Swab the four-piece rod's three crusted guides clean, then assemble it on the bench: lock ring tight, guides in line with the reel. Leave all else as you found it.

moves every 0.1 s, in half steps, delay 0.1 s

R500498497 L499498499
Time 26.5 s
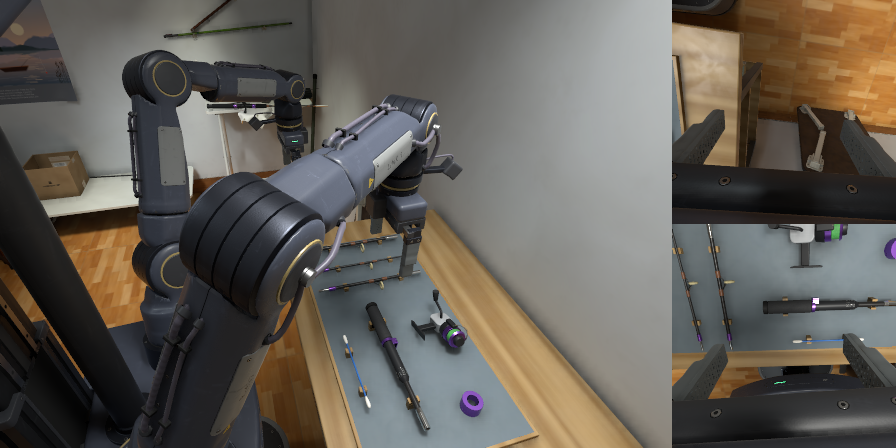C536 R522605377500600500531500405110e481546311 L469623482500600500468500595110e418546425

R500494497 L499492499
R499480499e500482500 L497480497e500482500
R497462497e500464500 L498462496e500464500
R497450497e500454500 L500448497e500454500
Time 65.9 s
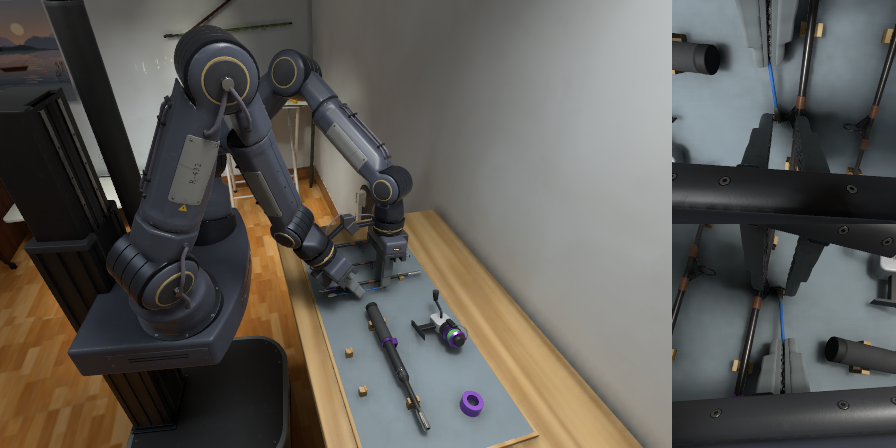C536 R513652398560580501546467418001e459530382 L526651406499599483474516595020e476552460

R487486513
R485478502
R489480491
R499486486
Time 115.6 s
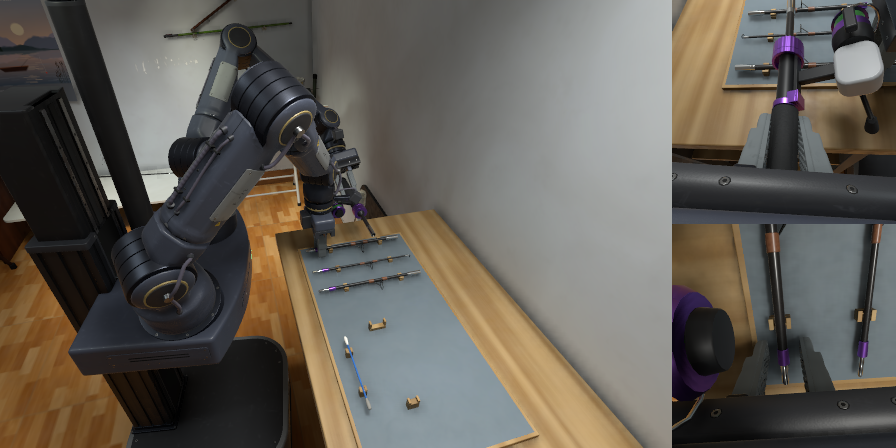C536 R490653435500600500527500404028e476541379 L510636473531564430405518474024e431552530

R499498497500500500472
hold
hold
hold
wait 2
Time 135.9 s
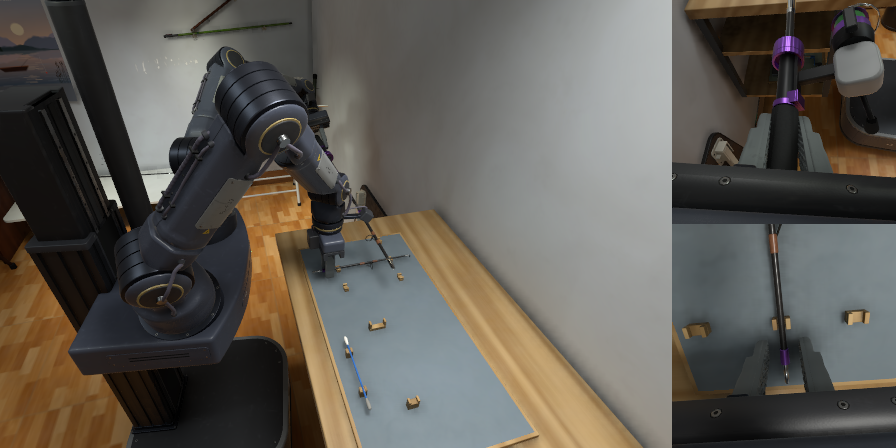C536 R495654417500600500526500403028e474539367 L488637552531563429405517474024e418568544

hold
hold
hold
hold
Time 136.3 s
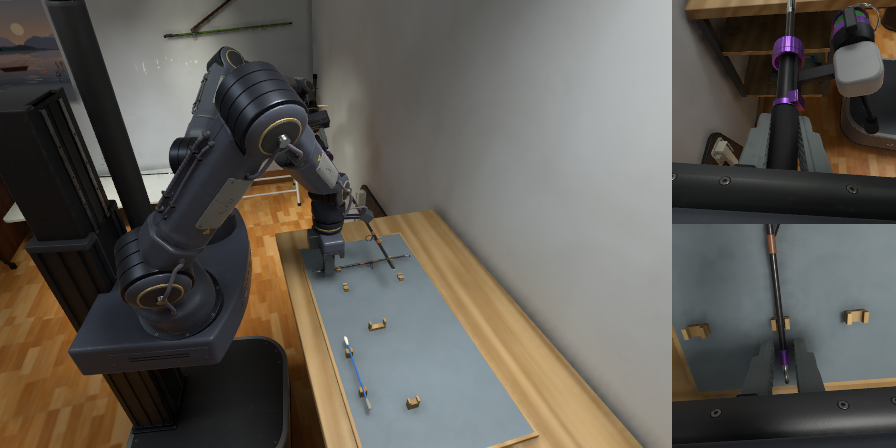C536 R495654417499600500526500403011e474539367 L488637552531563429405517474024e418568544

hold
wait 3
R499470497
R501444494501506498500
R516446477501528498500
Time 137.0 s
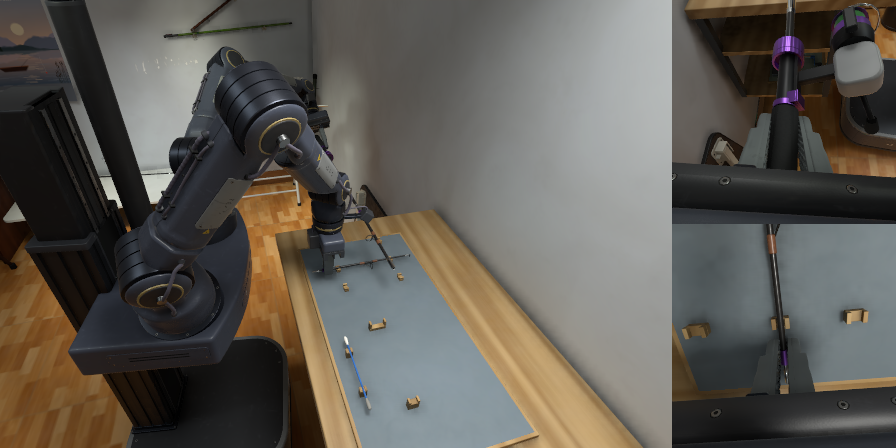C536 R495652417499600500526500403007e473538366 L488637552531563429405517474024e418568544

R531470460500550500500
R541486450499562502500
R544492447499566502500
R544494447500566500500
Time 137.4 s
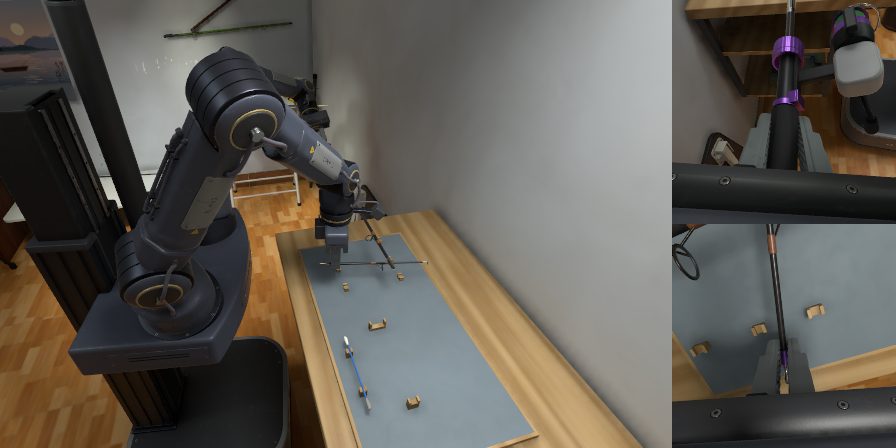C536 R502644410500600500490500401007e467535360 L488637552531563429405517474024e418568544

R541496447498564499500
R542496446498564499500
R544496447500566500500
R544494447500566500500
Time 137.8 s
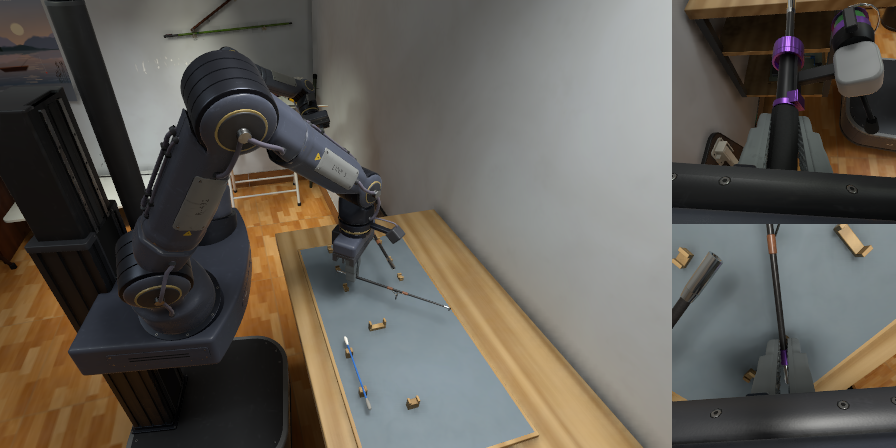C536 R511644399500600500446500416007e467534358 L488637552531563429405517474024e418569544

R545492448499564502500e510508492
R552486452491562511500e529518501
R560482459487556522500e550532518
R566476472482546534500
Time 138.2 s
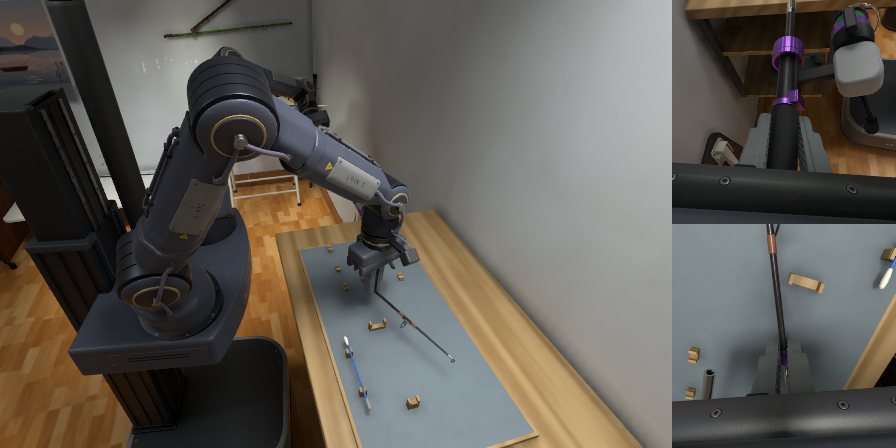C536 R521641389494600497414493449007e472538358 L488637552531563429405518474024e418568544

R564472482481536540500
R542476504485524533500
R519484519492514521500
R504490516497506510500
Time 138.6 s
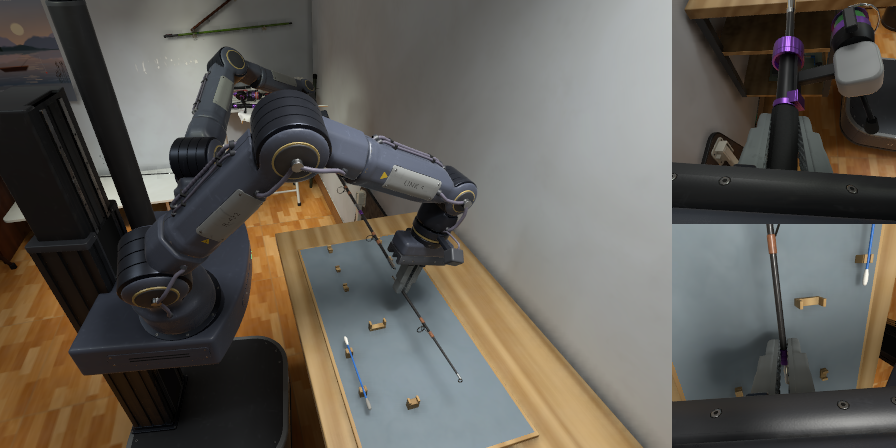C536 R532637386470595491409468472007e484548365 L488637552531563429405517474024e418569544

R500496507
hold
hold
R497502501501500498500
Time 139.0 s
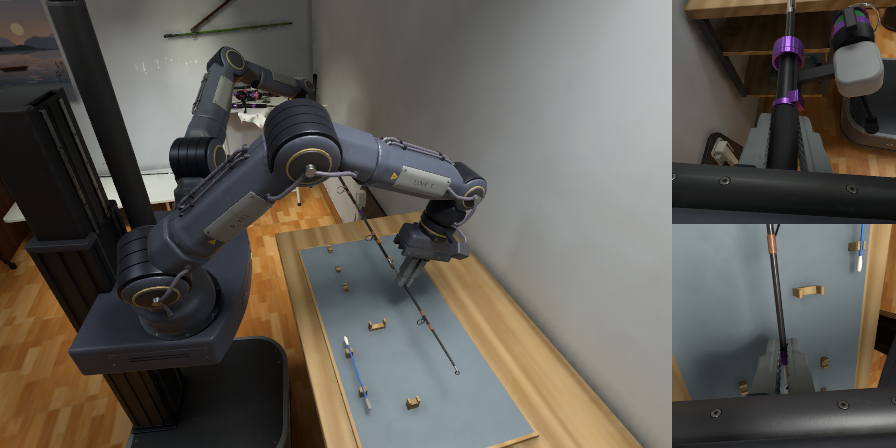C536 R533636389465593490410464475007e486550368 L488637552531563429405517474024e418568544

R496502502503502499500
R495500504
R495500504
R496500507
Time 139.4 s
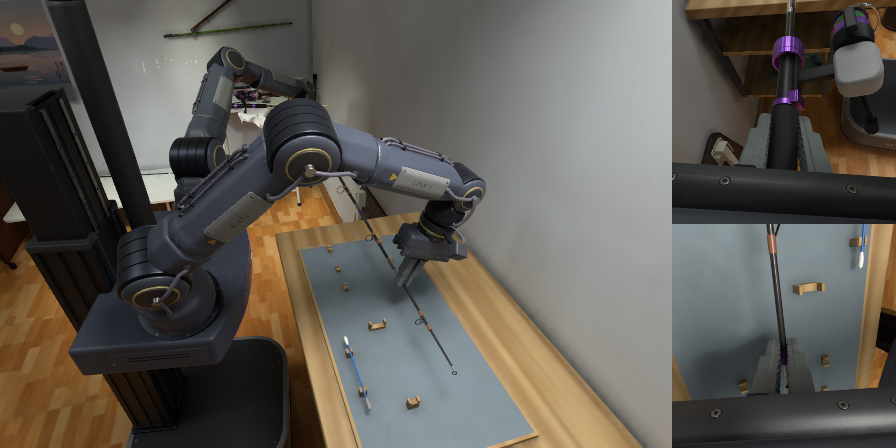C536 R533636390465593491410464475007e486550368 L488637552531563429405517474024e418568544

R495500509
R496498511
R493498515
R492498516
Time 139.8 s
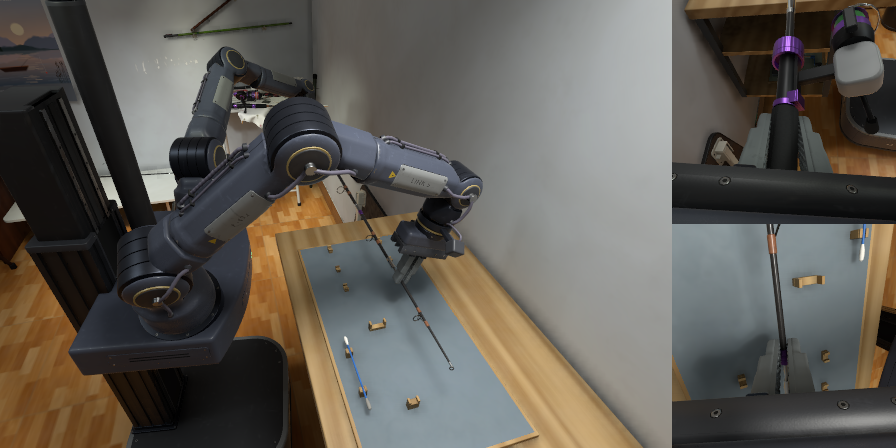C536 R532636393465593491410464476007e486550369 L488637552531563429405517474024e418568544

R492500516
R495500509
hold
hold
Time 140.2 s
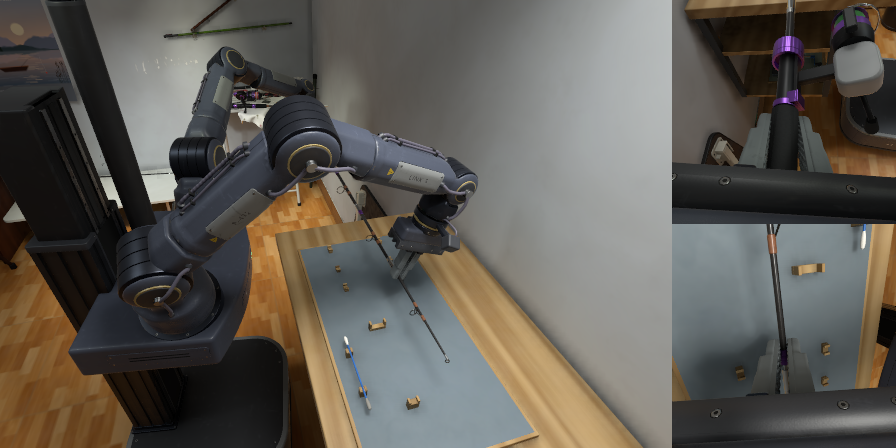C536 R531636395465593492410464475007e486550370 L488637552531563429405517474024e418568544

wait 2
R493498519503500499500
R487498537504502500500
R484498546504502500500
R484498551508502502500
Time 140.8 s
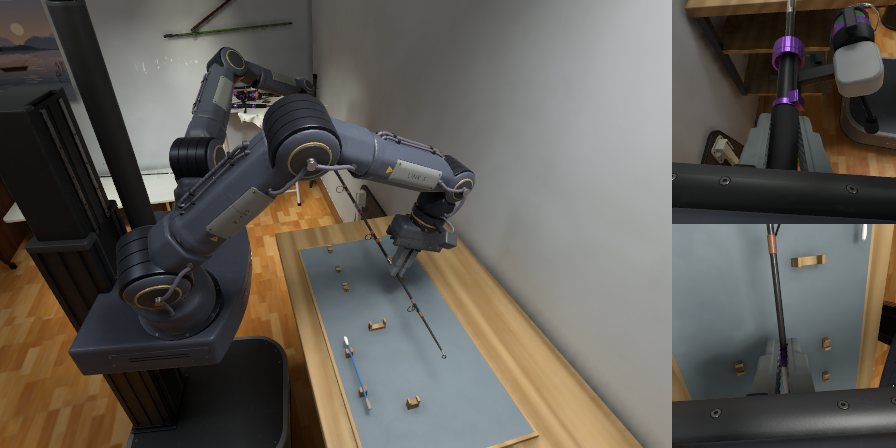C536 R530637398466594492409465476007e486550371 L487637553532563429405517473024e418569544

R485496545
hold
hold
R488498528
R493498512508500502500
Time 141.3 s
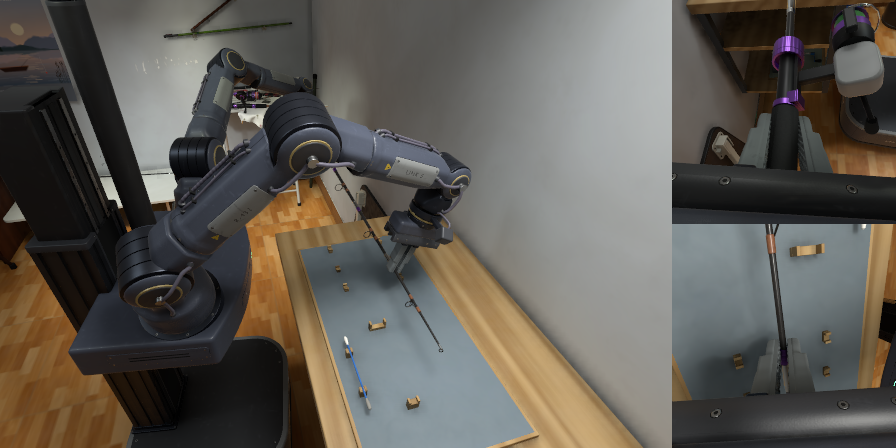C536 R530636400466594491409465477007e486550373 L487637555532563429405517473024e418569544

R499498495506498501500
R501496482504498500500
R504498477500500500500
R504498481500500500500
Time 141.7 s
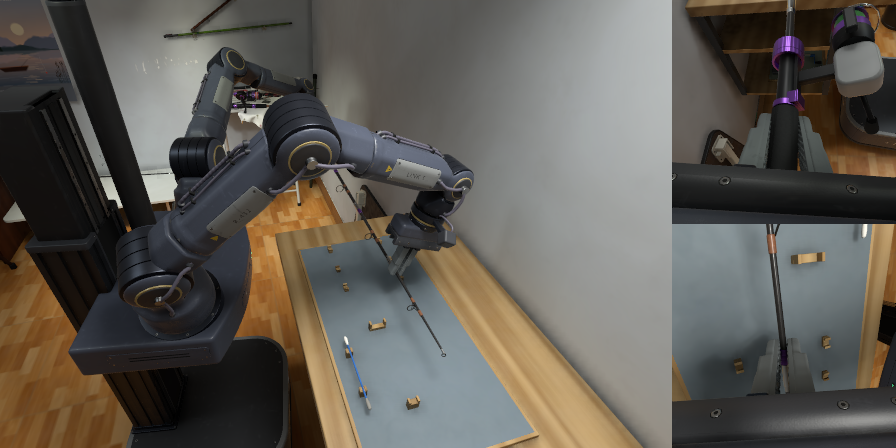C536 R530636397466594492410465476007e486549371 L488637552531563429405517473024e418569544

R501500487
R499498490
hold
hold
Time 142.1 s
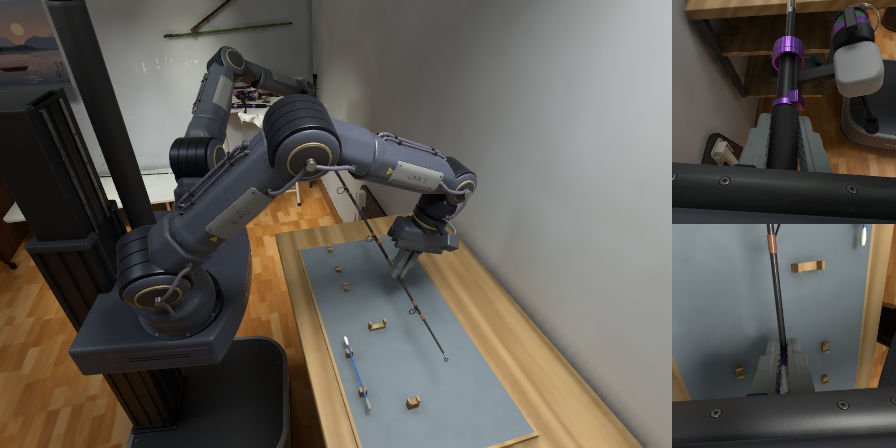C536 R531636396466594492410465475007e486549371 L488637551531563429405517474024e418568543

hold
R499500497
R497500501500500500527
R497498501
R498498499
hold
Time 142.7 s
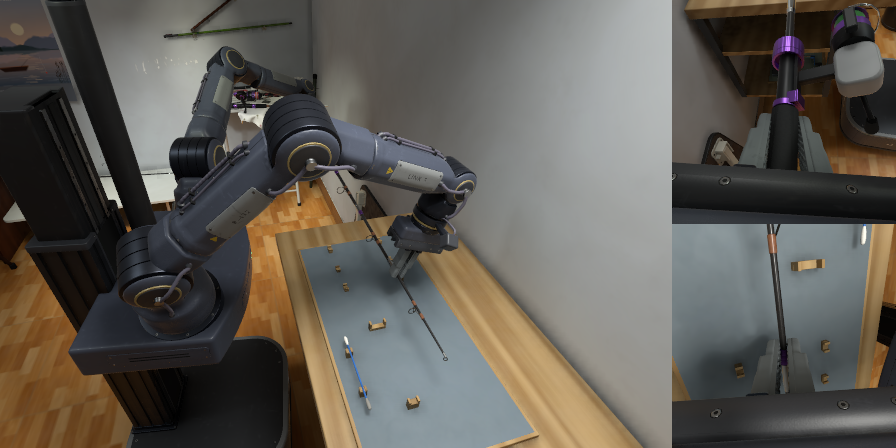C536 R531636396465593492410465475007e486550371 L488637552531563429405517474024e418568544

hold
hold
R500494500499500497500
R511470502503500488500
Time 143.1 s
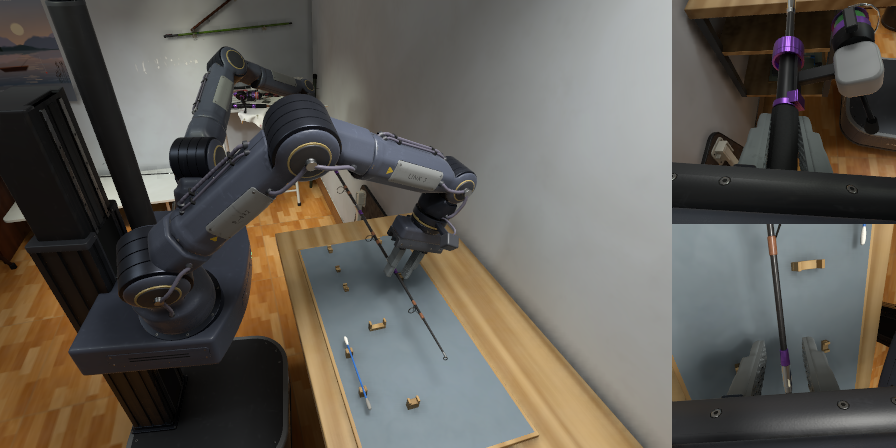C536 R531636396466593492410465476034e486550371 L488637552531563429405517474024e418568544

R517442503506500478540
R495418497508500472540
R467408489509500470540 L500496493
R442406484508500472540 L505498468499500502500
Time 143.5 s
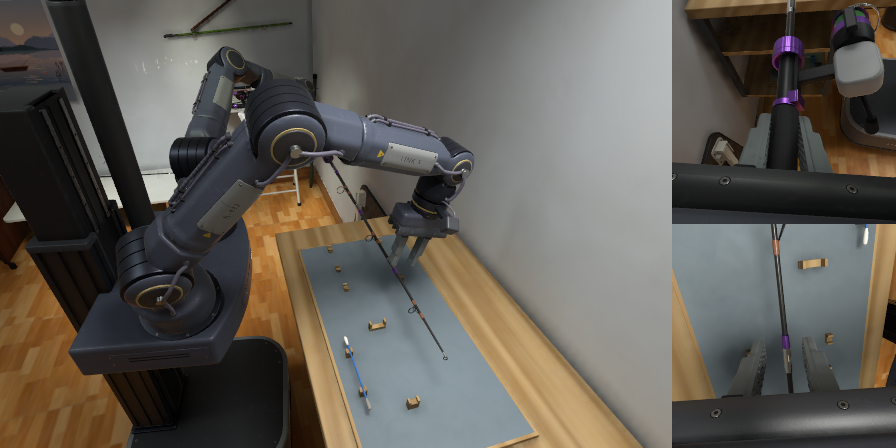C536 R531624397481598495405480474034e473538365 L488637552531563429405517474024e418568543

R433414479507500476540 L513500436498500503500
R435426480505500480535 L523502404498502503500
R448444483505500484500 L525504389497502505500e501470482
R470468491 L529504382497500505500e506472483
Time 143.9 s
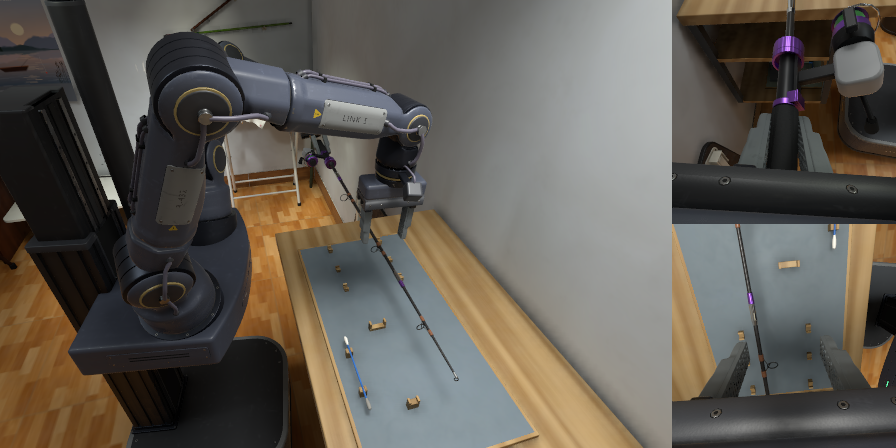C536 R520608393497600500403497474074e456529357 L491638540530563429405516474024e418563541

L529504378497500505500e513474482
R498498499 L530504376497502505500e519478484
R499500497500500500500 L528506375497502505500e524484487
L528504379497500505500e529490487
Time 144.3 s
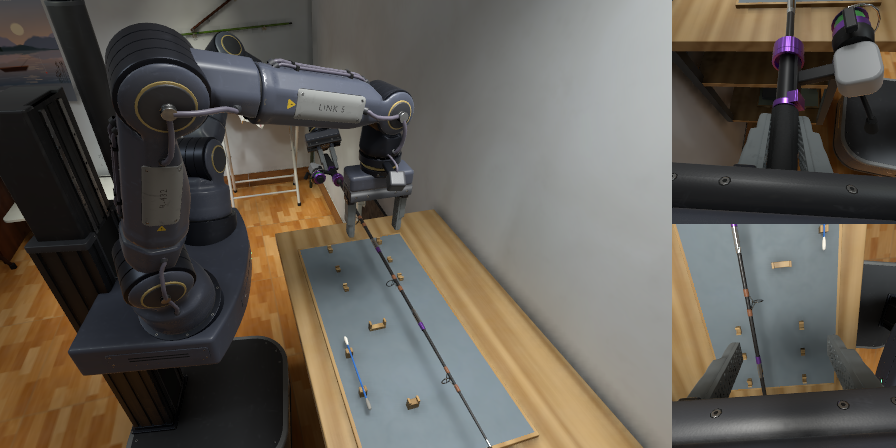C536 R517604392500600500403500474080e450527354 L498640512527564428404511474024e422556536

L529504378497500505500e535494488
L529504378497502505500e541498490
L529504378497502505500e550502490
L528504375497500505500e556506489
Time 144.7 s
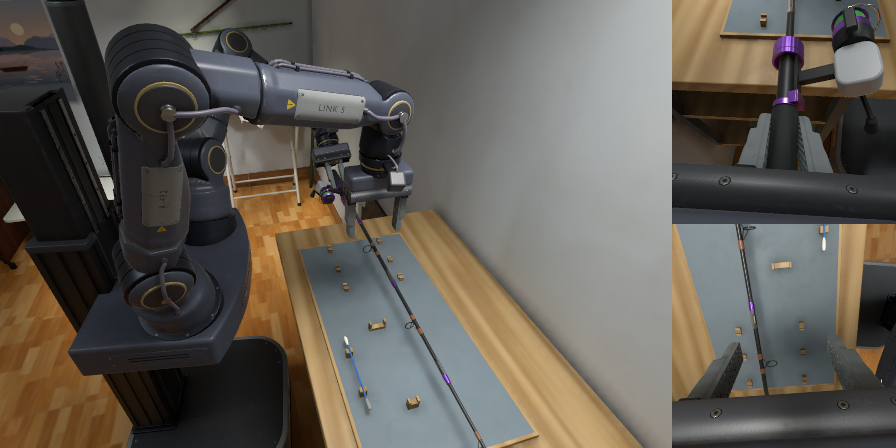C536 R516604392500600500403500474080e450527354 L504642487524565428404507474024e430555533

L529504378497500505500e562510486
L528504379497502505500e569512483
L530504376497502505500
L529506378497500505500
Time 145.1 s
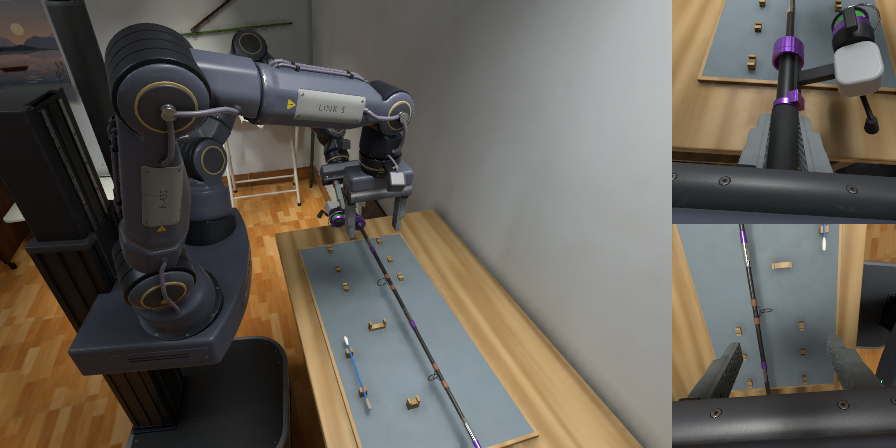C536 R517604392500600500403500474080e450527354 L511643462522566428403503474024e444556529

L529506382497500505500
L523506404
L517508429496500502500
L510516460
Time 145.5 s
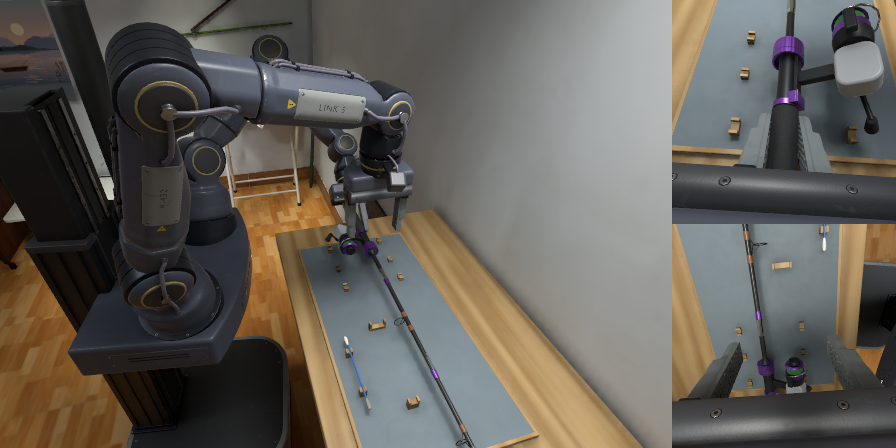C536 R517605392500600501403500474080e450527354 L516645440520566427403500474024e457558521

L505522480
L501528494
L499526497
L500516500
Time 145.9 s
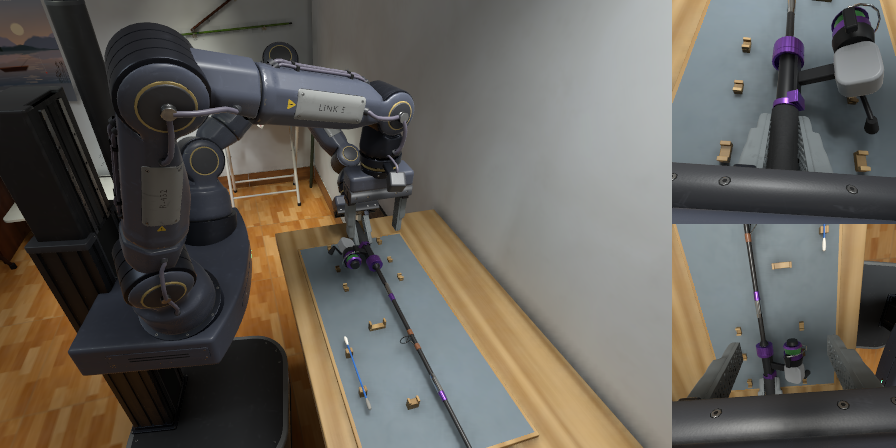C536 R516604392500600501403500474080e450527354 L517650436519566427404499474024e462563520

hold
L497498501
hold
hold
hold
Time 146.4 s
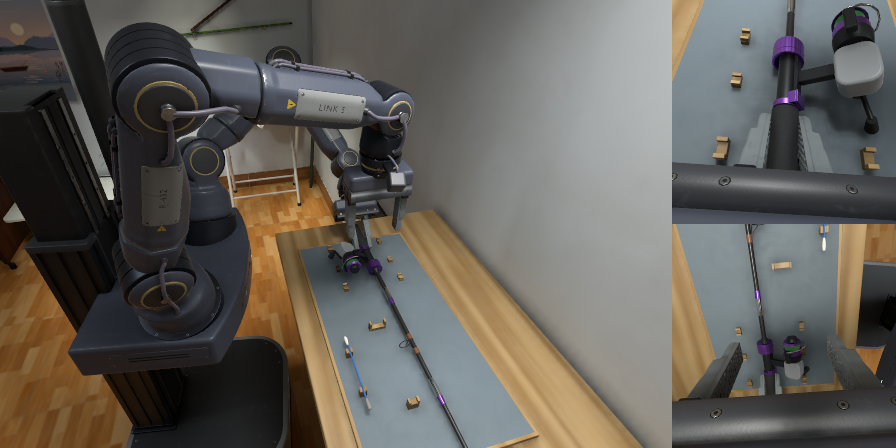C536 R516604392500600501403500474080e450527354 L517652436519566427404499474024e462563521

R497498501
R497496501
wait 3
L498498499500500500520
hold
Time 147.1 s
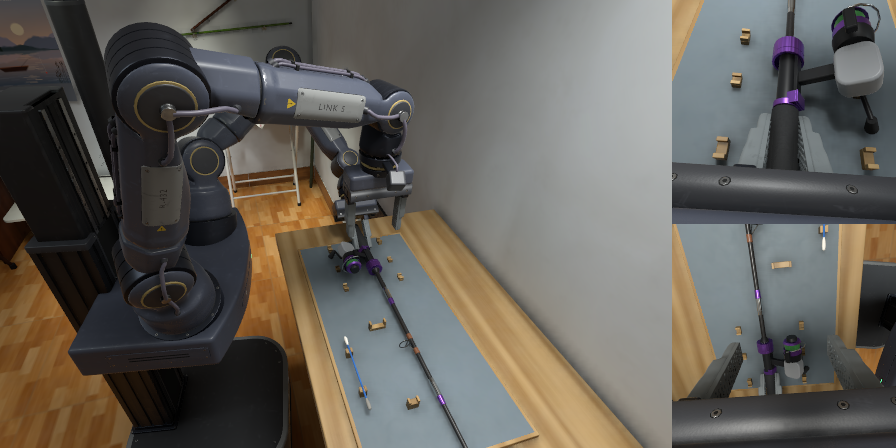C536 R516604392500600501403500474080e450527354 L517652436519566427404499474024e462563521

hold
L498498499
hold
hold
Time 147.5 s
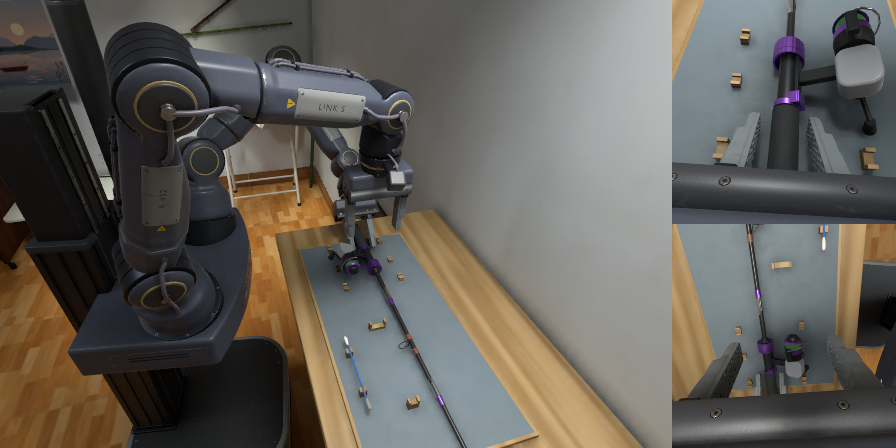C536 R516604392500600501403500474080e450527354 L517652436519566427404499474044e462563521

L497482505
L494452517
L491418527500500500536e445448502
L489392533
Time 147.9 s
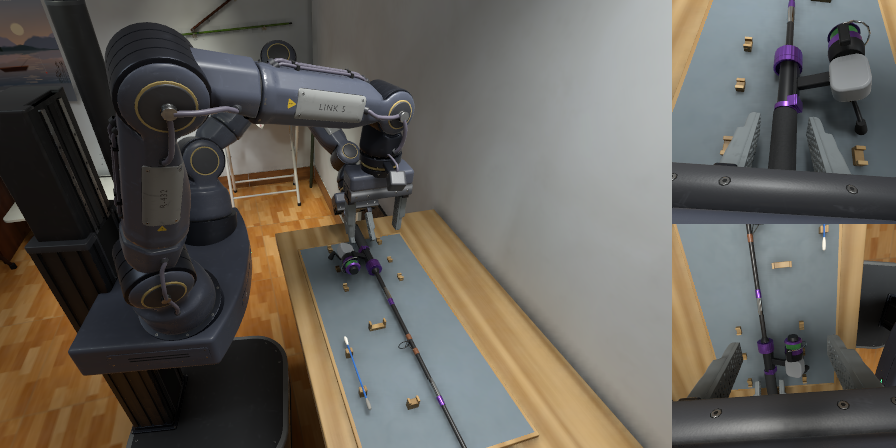C536 R516604392500600501403500474080e450527354 L517646438519566427404499474044e459560520

L489386533
L491398527
L492430516
L496464507
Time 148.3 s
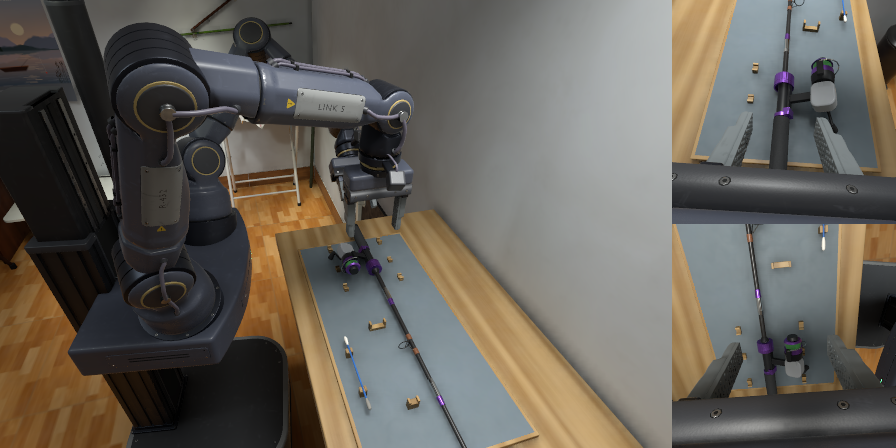C536 R516604392500600501403500474080e450527354 L515625445519566427404499474065e445547518

hold
hold
hold
hold
hold
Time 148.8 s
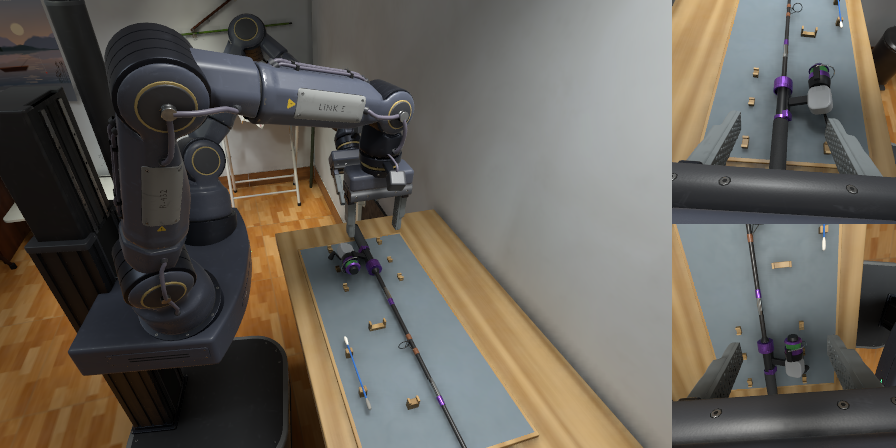C536 R516604392500600501403500474080e450527354 L515622445519565427403499474080e442544517

hold
L498500499
L500502500
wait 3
E498500
E481500
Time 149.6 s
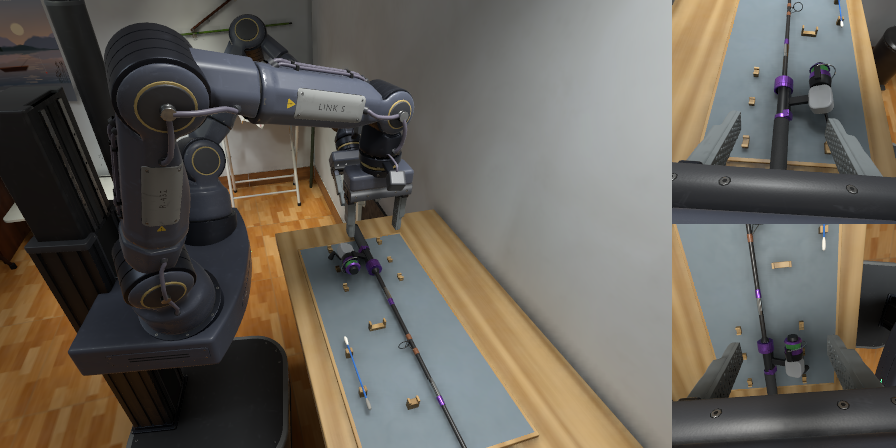C536 R516604392500600501403500474080e450527354 L515623445519565427403499474080e443545518

E452500
E422500
E406500
E413500
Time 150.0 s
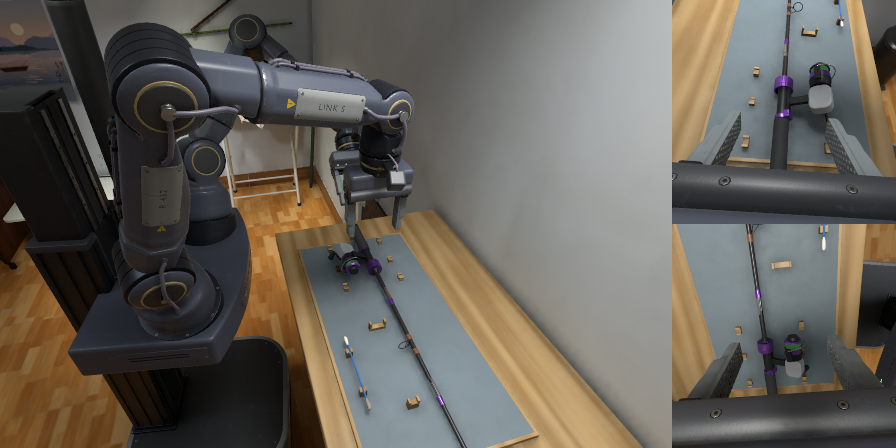C536 R516604392500600501403500474080e450527354 L515623445519565427403499474080e443545518

E439500
hold
hold
hold
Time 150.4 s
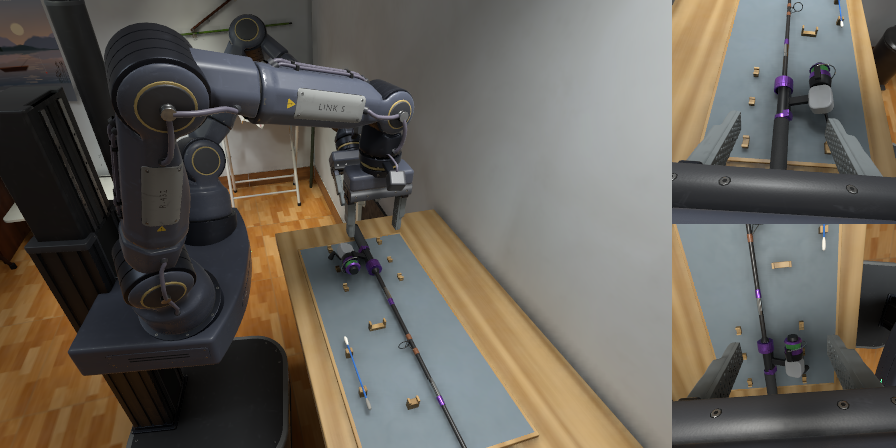C536 R516604392500600501403500474080e450527354 L515623445519565427403499474080e443545518

hold
hold
hold
hold
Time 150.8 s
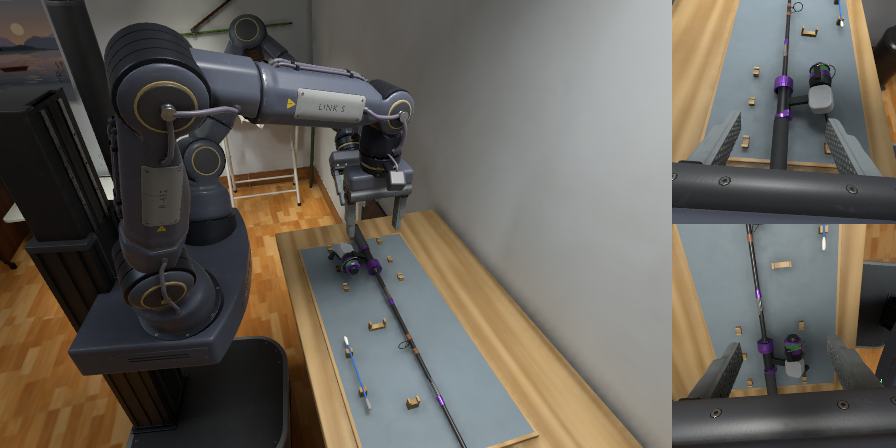C536 R516604392500600501403500474080e450527354 L515623445519565427403499474080e443545518

hold
hold
hold
hold
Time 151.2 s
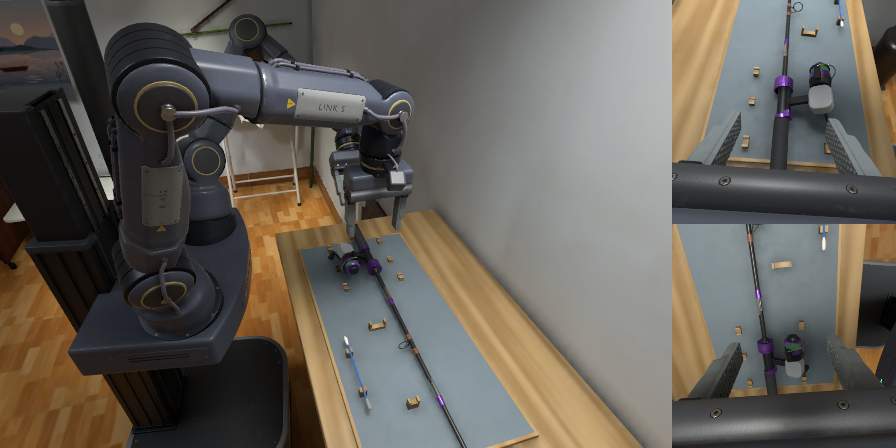C536 R516604392500600501403500474080e450527354 L515623445519565427403499474080e443545518

done
